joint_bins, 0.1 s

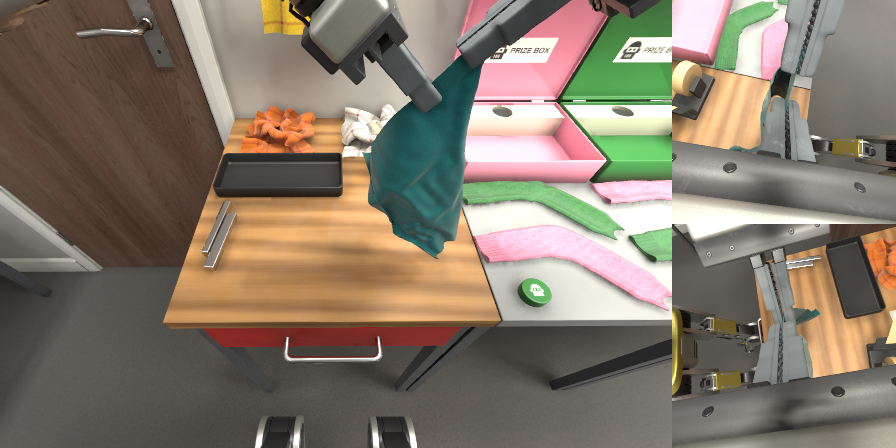R joints 77 49 -40 109 -63 90 -24, 385 -117 1145, 0 70 -71, 100 0 0, 2. L joints 95 26 -74 106 -74 62 -9, 384 -83 1104, 1 -71 -71, -100 0 0, 2. Torso joints 383. Base. Head 0 52. Camera 115 0 1249, 62 0 -79, 0 -100 0

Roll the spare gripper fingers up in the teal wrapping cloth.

128 128 128 128 128 128 128 0 126 130 128 130 128 127 127 12 128 128 128 128 128 128
